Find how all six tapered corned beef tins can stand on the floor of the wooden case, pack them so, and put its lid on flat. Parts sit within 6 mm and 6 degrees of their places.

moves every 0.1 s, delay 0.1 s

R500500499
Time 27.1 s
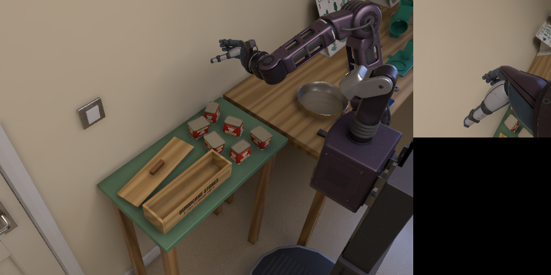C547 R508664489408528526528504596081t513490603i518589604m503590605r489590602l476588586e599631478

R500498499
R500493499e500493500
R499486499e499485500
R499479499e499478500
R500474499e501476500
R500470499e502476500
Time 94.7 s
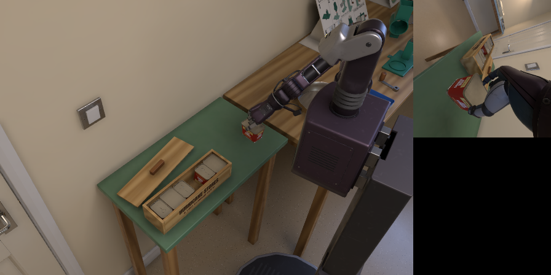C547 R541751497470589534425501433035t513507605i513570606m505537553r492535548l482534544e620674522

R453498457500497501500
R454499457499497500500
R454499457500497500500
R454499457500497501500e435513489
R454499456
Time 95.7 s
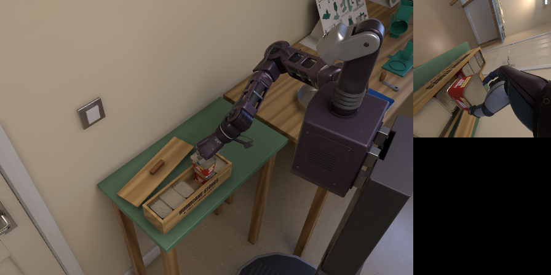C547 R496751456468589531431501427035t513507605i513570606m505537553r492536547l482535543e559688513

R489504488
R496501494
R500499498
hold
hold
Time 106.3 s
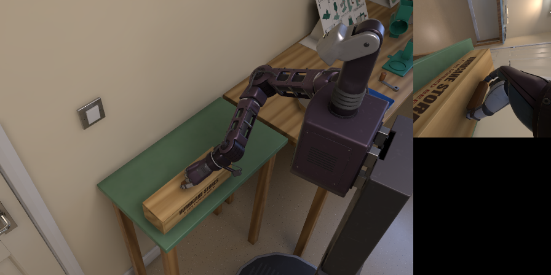C547 R486764445457581541433501426045t512500605i512577605m505538553r491536547l482535543e549701499

R497502500496500495500
hold
R499500499499499499500
hold
hold
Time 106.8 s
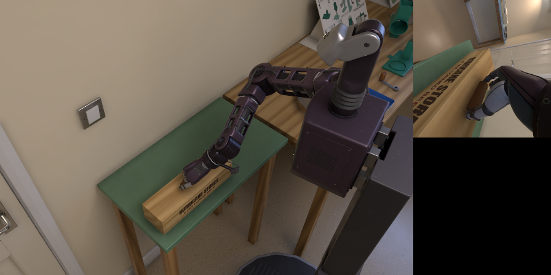C547 R486765445462585536433501426045t513500605i512577605m505538553r491536547l482535543e548699500

hold
R500501499t500511501i501488501
Rt500501500i500500501
Rt500498500i500502500
Rt500496500i500504500
Rt500492499i500509498m500499502r500500501l500500501
Rt500493499i501510498m500500505r500497503l501498503
R500493498t500495499i501506499m500499506r500498505l501497504
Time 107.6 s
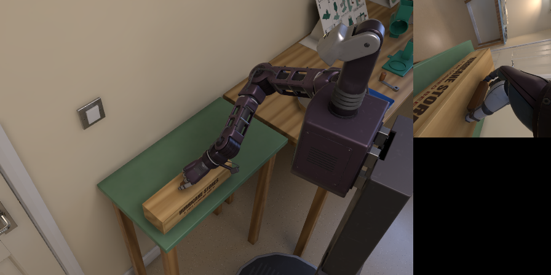C547 R485765445462585536433501426053t512494605i512583605m505537553r491536547l482536543e548699500

R500484498t500499500m500499506r500499503l500499503e496487504
R500474498m500500504r500500502l500500502e495481506
R502468498m500500503r500500502l500500501e495477507
R504462496l500500501e495475507
R507458493r500500502l500500501e494473505
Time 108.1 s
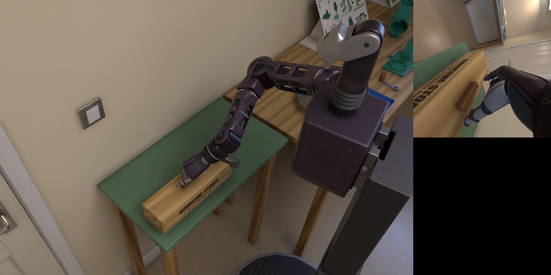C547 R486756445462585536433501426059t513491604i513589604m505536561r492534552l482533547e546693502

R509459490r500500502l500500501
R510465489l500500501
R509472490r500500502l500500501
R507480492l501500501
R504488495
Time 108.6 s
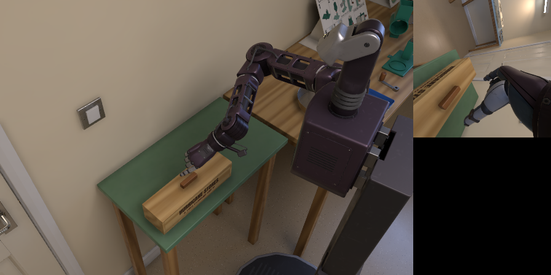C547 R490738441462585536433501426059t513491604i513589604m505536562r492534555l481533548e544682504

hold
Rl500500501
hold
hold
hold
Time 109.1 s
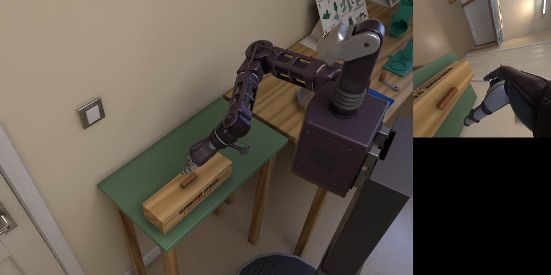C547 R491735440462585536433501426059t513491604i513589604m505536562r492534556l482533550e544680504

hold
hold
hold
hold
hold
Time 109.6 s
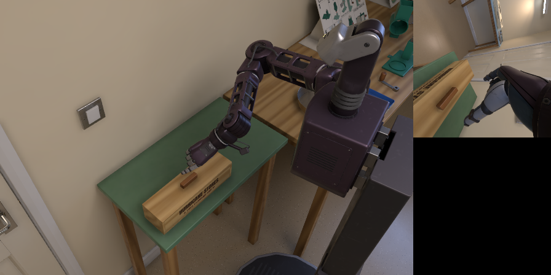C547 R491735440462585536433501426059t513491604i513589604m505536562r492534556l482533550e544680504

done
